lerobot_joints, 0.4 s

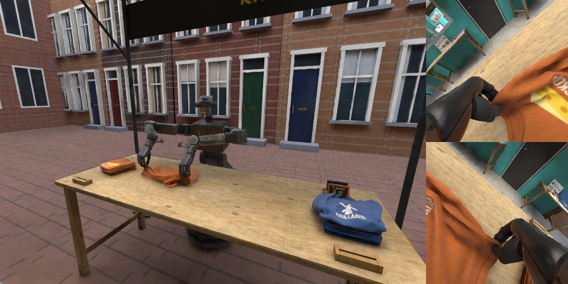R joints 113 54 -106 105 67 -63 58, 572 -252 70, -3 -1 -100, 100 -1 -3, 0, tips 16 43 122, 21 58 125, 4 58 125, -13 54 122, -28 55 109. L joints 108 30 -100 94 63 -70 71, 603 95 68, -2 1 -100, -100 1 2, 0, tips 17 -43 122, 22 -58 125, 4 -57 125, -13 -52 122, -27 -55 109. Torso joints 184. Base. Camera 1568 746 545, -88 -41 -22, -42 91 0
{"right_j1.pos": 113.5, "right_j2.pos": 54.3, "right_j3.pos": -105.8, "right_j4.pos": 104.7, "right_j5.pos": 67.2, "right_j6.pos": -62.7, "right_j7.pos": 58.0, "right_grip.pos": 0, "right_thumb_x.pos": 16.0, "right_thumb_y.pos": 43.5, "right_thumb_z.pos": 122.3, "right_index_x.pos": 21.3, "right_index_y.pos": 58.3, "right_index_z.pos": 125.5, "right_middle_x.pos": 4.2, "right_middle_y.pos": 57.6, "right_middle_z.pos": 125.0, "right_ring_x.pos": -12.7, "right_ring_y.pos": 53.6, "right_ring_z.pos": 121.6, "right_little_x.pos": -27.7, "right_little_y.pos": 55.5, "right_little_z.pos": 109.2, "left_j1.pos": 108.1, "left_j2.pos": 30.0, "left_j3.pos": -100.0, "left_j4.pos": 94.2, "left_j5.pos": 63.3, "left_j6.pos": -69.8, "left_j7.pos": 70.7, "left_grip.pos": 0, "left_thumb_x.pos": 16.5, "left_thumb_y.pos": -42.9, "left_thumb_z.pos": 122.4, "left_index_x.pos": 21.6, "left_index_y.pos": -58.5, "left_index_z.pos": 125.3, "left_middle_x.pos": 4.0, "left_middle_y.pos": -56.5, "left_middle_z.pos": 124.8, "left_ring_x.pos": -12.6, "left_ring_y.pos": -52.4, "left_ring_z.pos": 122.0, "left_little_x.pos": -27.1, "left_little_y.pos": -54.7, "left_little_z.pos": 108.9, "t1.pos": 183.6, "forward.pos": 0.0, "left.pos": 0.0, "turn_left.pos": 0.0}

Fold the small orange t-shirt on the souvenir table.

{"right_j1.pos": 119.4, "right_j2.pos": 57.9, "right_j3.pos": -105.0, "right_j4.pos": 110.7, "right_j5.pos": 72.6, "right_j6.pos": -68.7, "right_j7.pos": 57.2, "right_grip.pos": 0, "right_thumb_x.pos": 18.0, "right_thumb_y.pos": 60.4, "right_thumb_z.pos": 115.3, "right_index_x.pos": 20.3, "right_index_y.pos": 46.3, "right_index_z.pos": 121.2, "right_middle_x.pos": 4.7, "right_middle_y.pos": 53.3, "right_middle_z.pos": 123.3, "right_ring_x.pos": -12.7, "right_ring_y.pos": 52.6, "right_ring_z.pos": 121.6, "right_little_x.pos": -27.6, "right_little_y.pos": 56.0, "right_little_z.pos": 109.1, "left_j1.pos": 112.8, "left_j2.pos": 32.5, "left_j3.pos": -98.1, "left_j4.pos": 101.4, "left_j5.pos": 68.2, "left_j6.pos": -75.4, "left_j7.pos": 72.5, "left_grip.pos": 0, "left_thumb_x.pos": 17.9, "left_thumb_y.pos": -59.1, "left_thumb_z.pos": 115.2, "left_index_x.pos": 20.6, "left_index_y.pos": -46.5, "left_index_z.pos": 121.1, "left_middle_x.pos": 4.3, "left_middle_y.pos": -51.6, "left_middle_z.pos": 122.7, "left_ring_x.pos": -12.6, "left_ring_y.pos": -53.1, "left_ring_z.pos": 122.0, "left_little_x.pos": -27.0, "left_little_y.pos": -54.7, "left_little_z.pos": 108.9, "t1.pos": 184.8, "forward.pos": 0.0, "left.pos": 0.0, "turn_left.pos": 0.0}
